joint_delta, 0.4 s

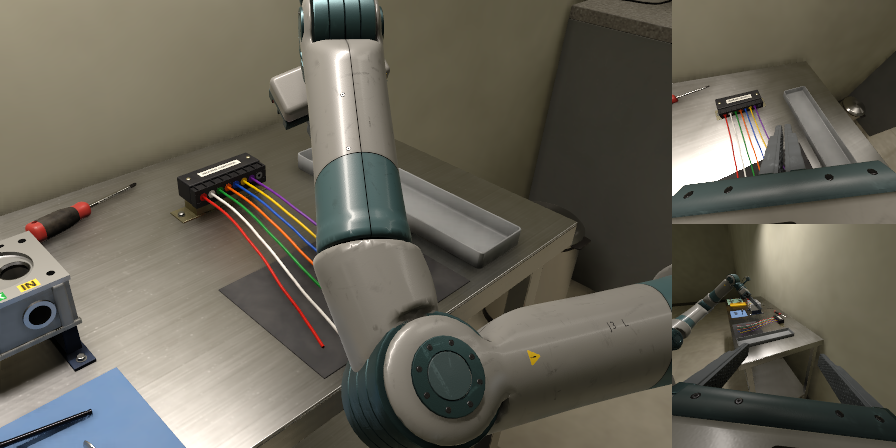R joints 81 44 -26 98 -62 80 -8, 578 -168 308, 18 93 -32, 97 -23 -12, 128. L joints 2 92 35 105 -76 82 22, 530 543 176, 64 -24 -73, -6 -96 27, 4. Torso joints 466. Base. Camera -176 893 542, 74 -40 -55, -46 -89 3

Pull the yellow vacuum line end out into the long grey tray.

L423617439498448486607503
